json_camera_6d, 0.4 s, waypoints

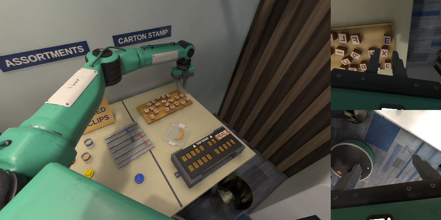R 600 178 175, 0 70 71, 93 26 -26, 110. L 89 -129 810, 0 71 71, 95 -22 21, 25. Base. Head 22 45. Camera 558, 0 -70 -71
{"right": {"position": [0.600, 0.178, 0.175], "rotation": [0.368, -0.663, 0.652, 0.930, 0.262, -0.257], "gripper": 0.110}, "left": {"position": [0.089, -0.129, 0.810], "rotation": [-0.305, -0.674, 0.673, 0.952, -0.219, 0.213], "gripper": 0.025}, "base": [0.000, 0.000, 0.000], "head": [0.377, 0.792]}

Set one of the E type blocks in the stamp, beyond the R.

{"right": {"position": [0.600, 0.179, 0.175], "rotation": [0.367, -0.663, 0.652, 0.930, 0.262, -0.258], "gripper": 0.110}, "left": {"position": [0.084, -0.124, 0.838], "rotation": [-0.373, -0.663, 0.649, 0.928, -0.268, 0.259], "gripper": 0.025}, "base": [0.000, 0.000, 0.000], "head": [0.374, 0.792]}
